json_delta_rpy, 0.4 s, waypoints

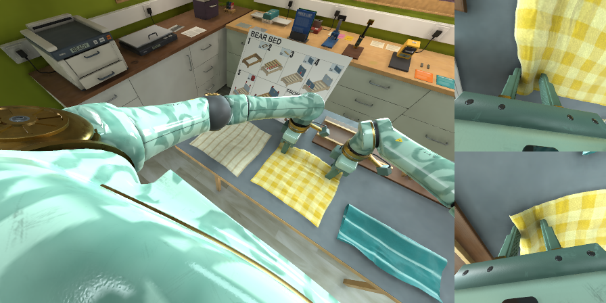R 541 -100 13, -1 -1 -100, -100 1 1, 38. L 542 80 13, -1 0 -100, -100 0 1, 35. Base. Head 37 56. Camera 95 43 545, 44 34 -83, 60 -80 0

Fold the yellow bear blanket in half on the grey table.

{"right": {"position": {"x": 3.3, "y": -0.9, "z": -4.4}, "rotation": {"roll": -0.1, "pitch": -0.3, "yaw": 0.0}, "grip": 0.30}, "left": {"position": {"x": 2.2, "y": 0.9, "z": -3.5}, "rotation": {"roll": 0.2, "pitch": -0.2, "yaw": 0.2}, "grip": 0.28}}
